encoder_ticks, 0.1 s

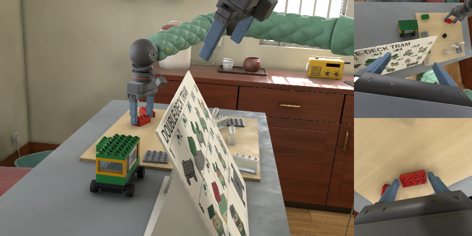R joints 95 42 -103 88 -86 80 -95, 880 -257 32, 0 0 -100, 64 77 -1, 77. L joints 96 60 -72 103 105 -83 6, 790 305 348, 26 -43 -87, -67 -73 16, 110. Torso joints 602. Base. Camera 997 1032 440, -17 -94 -30, -99 16 5
3127,2528,876,3047,1066,2961,962,77,3139,2728,1231,3215,3243,1108,2112,110,602,0,0,2048

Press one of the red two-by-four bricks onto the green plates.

3124,2527,875,3047,1063,2957,963,77,3139,2729,1232,3216,3243,1108,2112,110,602,0,0,2048
